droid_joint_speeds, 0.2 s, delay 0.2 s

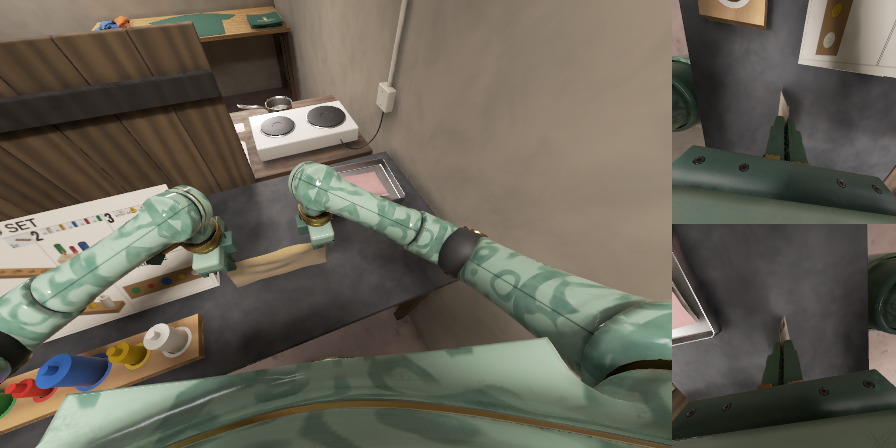R joints 50 6 -62 94 94 -136 19, 411 6 135, 3 2 -100, -98 -17 -4, 3. L joints 38 46 -50 122 99 -127 22, 371 220 135, 3 0 -100, 99 16 3, 3. Torso joints 382. Base. Head -6 55. Camera 123 -7 628, 57 -6 -82, -10 -99 0

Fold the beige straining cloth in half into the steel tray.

[0.08, 0.03, 0.06, 0.13, 0.15, -0.17, 0.14, 0.95, 0.20, 0.01, -0.08, 0.11, 0.15, -0.13, 0.22, 0.95, -0.001, 0.000, 0.000, 0.00, 0.00, 0.00]
